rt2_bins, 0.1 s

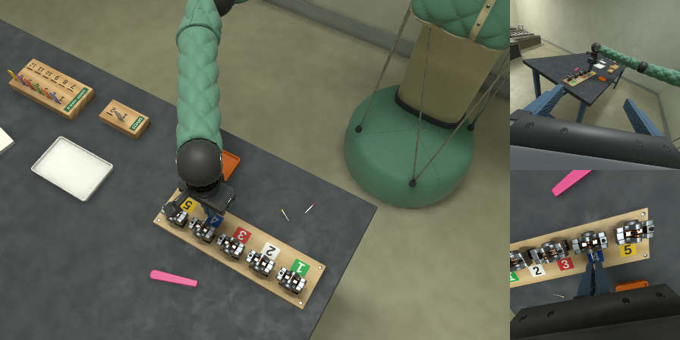R 950 -234 76, 3 0 -100, 5 -100 0, 4. L 584 354 318, 49 -85 -20, -86 -51 5, 110. Camera 1220 114 1056, -37 -29 -88, -56 83 -4

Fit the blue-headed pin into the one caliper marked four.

0 130 128 128 128 128 128 255 128 128 128 128 128 128 0
